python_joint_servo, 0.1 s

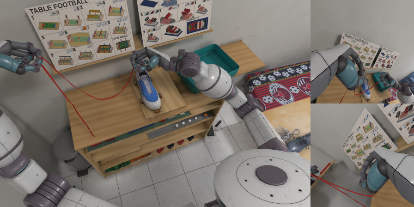R joints 98 25 -42 108 61 -46 95, 769 146 1206, -8 99 -14, 100 8 0, 0, tips 24 50 133, 29 64 135, 9 56 78. L joints 112 50 -9 76 96 -98 44, 738 439 1372, -3 -86 -50, -100 5 -2, 0, tips 25 -49 133, 29 -64 135, 9 -56 78. Torso joints 315. Base. Camera 176 271 1826, 51 -20 -84, -37 -93 0
right.servo_j([1.703, 0.431, -0.734, 1.882, 1.057, -0.809, 1.650])
right.gripper.move(0.000)
right.move_thumb(0.024, 0.050, 0.133)
right.move_index(0.029, 0.064, 0.135)
right.move_middle(0.009, 0.056, 0.078)
left.servo_j([1.960, 0.875, -0.151, 1.318, 1.674, -1.715, 0.772])
left.gripper.move(0.000)
left.move_thumb(0.025, -0.049, 0.133)
left.move_index(0.029, -0.064, 0.135)
left.move_middle(0.009, -0.056, 0.078)
torso.move(0.315)
base.move(0.000, 0.000, 0.000)

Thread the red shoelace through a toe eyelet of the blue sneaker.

right.move_thumb(0.025, 0.059, 0.128)
right.move_index(0.030, 0.055, 0.130)
right.move_middle(0.009, 0.056, 0.079)
left.move_thumb(0.025, -0.054, 0.130)
left.move_index(0.029, -0.059, 0.133)
